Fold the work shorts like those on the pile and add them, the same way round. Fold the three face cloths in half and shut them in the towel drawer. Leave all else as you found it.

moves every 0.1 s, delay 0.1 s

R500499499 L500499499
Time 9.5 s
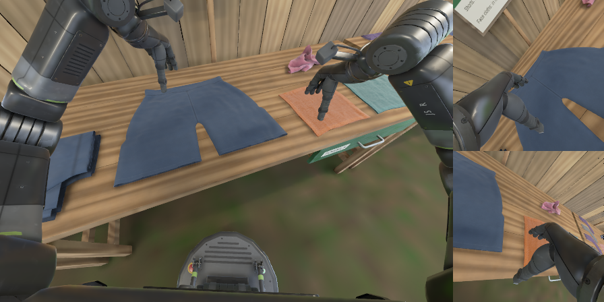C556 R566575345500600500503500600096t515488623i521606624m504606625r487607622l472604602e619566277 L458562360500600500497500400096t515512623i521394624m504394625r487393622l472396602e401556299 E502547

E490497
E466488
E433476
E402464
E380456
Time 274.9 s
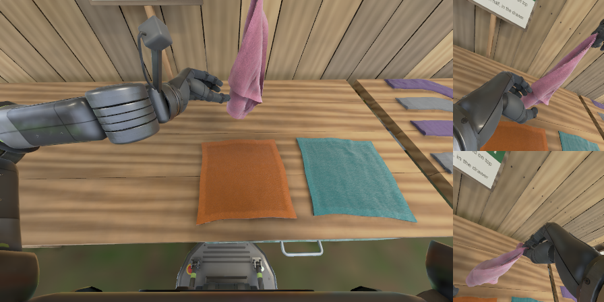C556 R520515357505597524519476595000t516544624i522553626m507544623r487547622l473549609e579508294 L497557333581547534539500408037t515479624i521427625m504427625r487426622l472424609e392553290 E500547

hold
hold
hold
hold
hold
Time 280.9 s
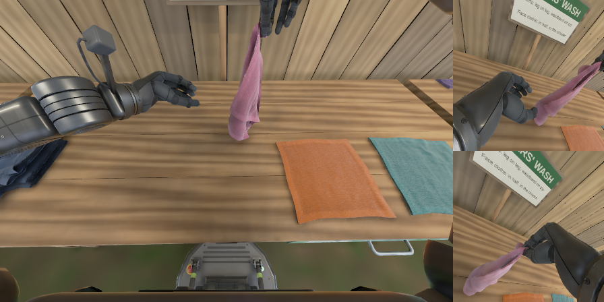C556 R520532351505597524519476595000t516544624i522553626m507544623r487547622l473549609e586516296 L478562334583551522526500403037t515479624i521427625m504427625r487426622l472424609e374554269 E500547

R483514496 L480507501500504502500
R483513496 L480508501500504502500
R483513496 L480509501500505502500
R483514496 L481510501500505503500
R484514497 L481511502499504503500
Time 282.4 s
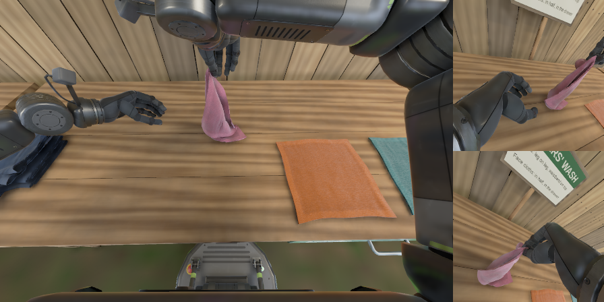C556 R493553348505597524519476595000t516544624i522553626m507544623r487547622l473549609e565518303 L450581337580560503504500400037t515479624i521427625m504427625r487426622l472424609e366554247 E500547

R491504498 L494507500
R495502499 L497503499500501501500
L500500499
hold
hold
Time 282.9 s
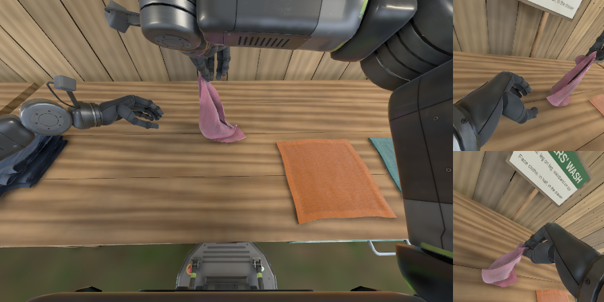C556 R488555348505597524519476595000t516544624i522553626m507544623r487547622l473549609e561519304 L447584337579562501501500400037t515479624i521427625m504427625r487426622l472424609e366555247 E500547

hold
hold
R503498499 L502498499
hold
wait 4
L503501503500503500500t500497500i500504500m500504500r500505500l500505500
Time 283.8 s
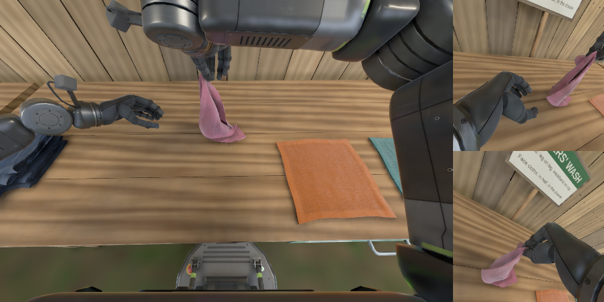C556 R489555348505597524519476595000t516544624i522553626m507544623r487547622l473549609e561519304 L447584337579562501501500400037t515479624i521427625m504427625r487426622l472424609e366555247 E500547

L505502507500506499500t500496500
L508504511500509499500i500504500m500504500r500506500l500505500
L510505512500510498500t500497500i500503500m500503500
L511505513500511498500i500501500m500501500
L512505512500512498500t501487497i500506498m500503499
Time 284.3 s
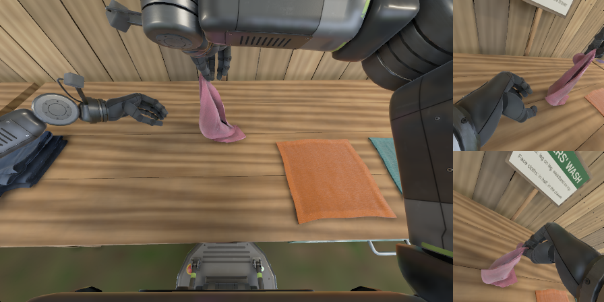C556 R489555348505597524519476595000t516544624i522553626m507544623r487547622l473549609e561519304 L449586341579560492490500400029t515475624i521432625m504431625r487432622l472430609e368557253 E500547

L512505511500512498500t500501500i500499500m500499500e511508525
L513506510500511498500t500492498i500504499m500503499
L513506510500511499500t499505502i500498502m500500501
L514506509500511499500t500497500i500501500m500501500
L514507509499511498500t501491498i500504499m500503500
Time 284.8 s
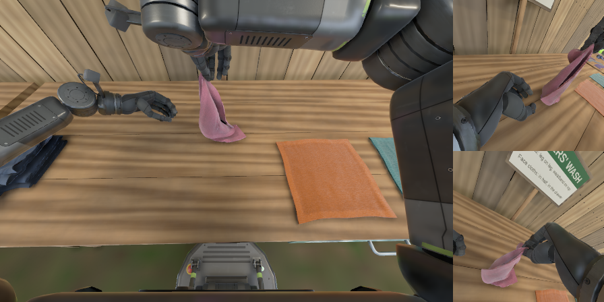C556 R489555347505597524519476595000t516544624i522553626m507544623r487547622l473549609e561519303 L455589346578557476470500405019t515468623i521435625m504434624r487433622l472430609e373562266 E500547

L515507508499511498500t500503500i500499500m500499500
L515507507499512498500i500498501m500499501
L516508506499512499500
L516508505499511498500t500504501
L517507505499511498500t500501501
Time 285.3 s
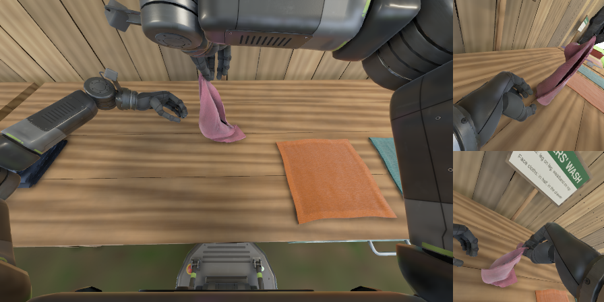C556 R489555347505597524519476595000t516544624i522553626m507544623r487547622l473549609e561519303 L462593350573554459452499413024t515472624i521433626m504433626r487433622l472430609e382568277 E500547

L518508504499511498500
L518508504499511499500
L517508504499510499500
L516506503499510499500
L514505501500508499500
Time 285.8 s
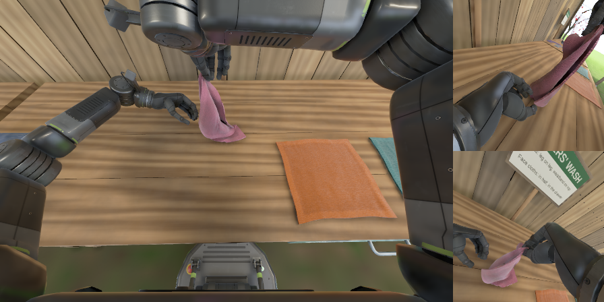C556 R489555347505597524519476595000t516544624i522553626m507544623r487547622l473549609e561519303 L470598352565551444435500424025t515473625i521433626m504433626r487433622l472430609e396573290 E500547

L511504500500506499500
hold
hold
hold
hold
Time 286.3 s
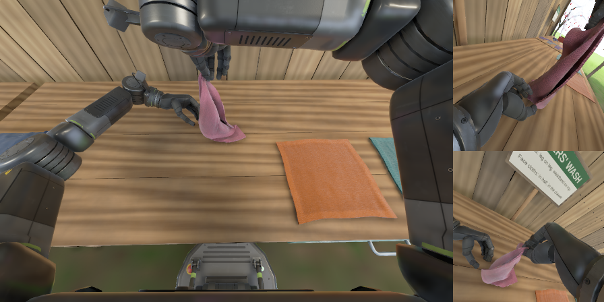C556 R488555347505597524519476595000t516544624i522553626m507544623r487547622l473549609e561519303 L473600352561550439429500429025t515473625i521433626m504433626r487433622l472430609e400574292 E500547

hold
L503499497
L504500494
L505501491
L505502489e494499496
L506502488
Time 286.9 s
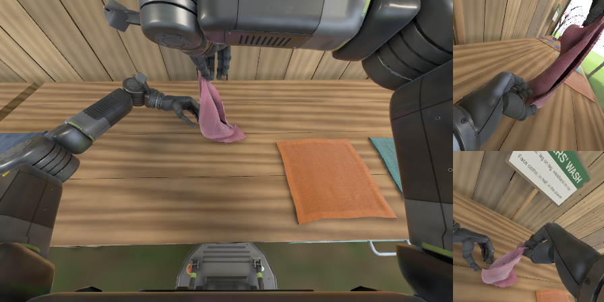C556 R488555347505597524519476595000t516544624i522553626m507544623r487547622l473549609e561519303 L475601349562550439430500429025t515473625i521433626m504433626r487433622l472430609e398574291 E500547

L506501488
L506502489
L505501491
L505501493
L504500494
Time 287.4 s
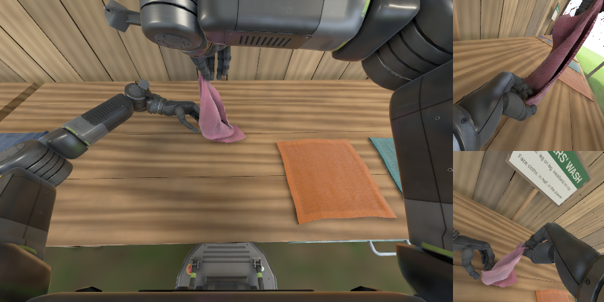C556 R488555347505597524519476595000t516544624i522553626m507544623r487547622l473549609e561519303 L477602345562550439430500429025t515473625i521433626m504433626r487433622l472430609e396574289 E500547

hold
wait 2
Lt500497500i500504500m500504500r500503500l501503500
Lt500494500i500506500m500506500r500506500l501505500
Li500506500m500506500l500505500
Lt500495500i500506500m500506500r500506500l500505500
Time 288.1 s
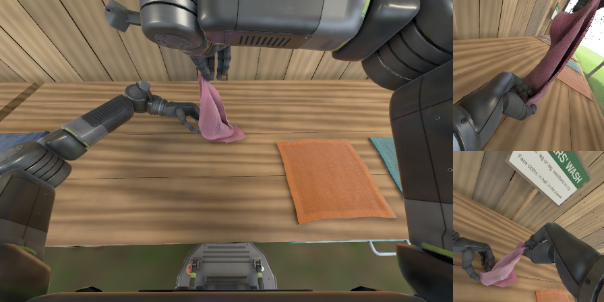C556 R488555347505597524519476595000t516544624i522553626m507544623r487547622l473549609e561519303 L477602344562550439430500429019t515471625i521436626m504436626r487436622l473432609e395575288 E500547

Lt500495500i500506500m500506500r500506500l500505500
Lt500495500i500506500m500506500r500506500l500505500
Lt500495500i500507500m500506500r500506500l500505500
Lt500495499i500507499m500506499r500506500l500505500
Lt500495499i500507498m500506499r500506500l500505500
